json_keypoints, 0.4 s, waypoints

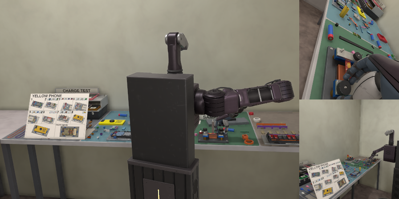R 429 -112 56, 0 0 -100, 27 96 0, 29, tips 12 19 105, 20 60 105, 5 60 105, -8 34 55, -18 33 50. Base. Camera -1102 -452 669, 86 43 -26, 43 -90 -5
{"arm": {"points": [429.0, -111.7, 176.2, 422.2, -135.2, 56.3, 435.2, -88.5, 56.2], "thumb": [11.9, 18.8, 104.8], "index": [20.1, 59.9, 105.4], "middle": [5.2, 59.9, 105.4], "ring": [-8.3, 34.0, 55.3], "little": [-17.7, 32.7, 49.9]}, "base": [0.0, 0.0, 0.000]}

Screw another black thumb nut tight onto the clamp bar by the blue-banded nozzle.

{"arm": {"points": [428.6, -110.8, 177.2, 433.7, -134.6, 57.2, 423.6, -87.1, 57.2], "thumb": [12.1, 18.8, 104.9], "index": [20.2, 59.1, 105.4], "middle": [5.1, 60.5, 105.0], "ring": [-8.3, 33.3, 54.7], "little": [-18.4, 33.5, 49.4]}, "base": [-0.4, -0.2, -0.001]}
